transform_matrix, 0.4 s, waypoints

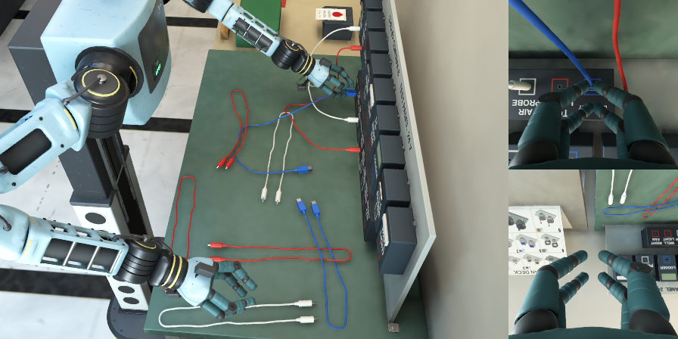R 329 -419 228, 85 0 -53, 0 100 0, 14, tips 19 -15 131, 19 15 131, -19 15 131, -19 -15 131. L 570 362 96, 87 -2 -50, 2 100 0, 2, tips 19 7 130, 19 -12 131, -19 -6 131, -19 6 131. Base. Camera 386 -847 1112, -5 64 -76, 100 8 0
right matrix: -0.528 0.000 0.849 0.329 0.004 1.000 0.003 -0.419 -0.849 0.004 -0.528 0.228; gripper: 0.014; thumb: 0.019 -0.015 0.131; index: 0.019 0.015 0.131; middle: -0.019 0.015 0.131; ring: -0.019 -0.015 0.131
left matrix: -0.498 0.024 0.867 0.570 0.014 1.000 -0.020 0.362 -0.867 0.003 -0.498 0.096; gripper: 0.002; thumb: 0.019 0.007 0.130; index: 0.019 -0.012 0.131; middle: -0.019 -0.006 0.131; ring: -0.019 0.006 0.131
base: 0.000 0.000 0.000

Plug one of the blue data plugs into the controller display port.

right matrix: -0.529 -0.001 0.849 0.329 0.003 1.000 0.003 -0.419 -0.848 0.004 -0.529 0.228; thumb: 0.019 -0.016 0.131
left matrix: -0.493 0.024 0.870 0.582 0.014 1.000 -0.020 0.362 -0.870 0.002 -0.493 0.095; gripper: 0.000; thumb: 0.019 0.002 0.128; index: 0.019 -0.002 0.127; middle: -0.019 0.002 0.127; ring: -0.019 -0.002 0.127
